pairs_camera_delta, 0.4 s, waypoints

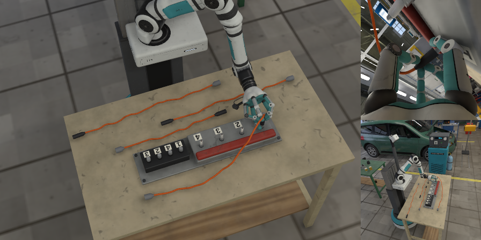R 344 1 2028, 32 88 -35, 94 -32 5, 13, tips 0 -16 132, 45 -20 151, 8 12 133, -8 11 132, -55 -18 154. Base. Camera 2618, -4 -54 -84

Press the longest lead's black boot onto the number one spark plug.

position x=+1 y=-1 z=-1 rotation rx=+0.2 ry=+0.4 rz=-0.3 grip=-3 thumb thumb_x=+0 thumb_y=+1 thumb_z=+4 index index_x=+2 index_y=+7 index_z=-1 middle middle_x=+3 middle_y=+3 middle_z=+0 ring ring_x=-2 ring_y=+3 ring_z=+0 little little_x=+2 little_y=+0 little_z=-1 | base forward=+0 left=+0 turn_left=+0.0
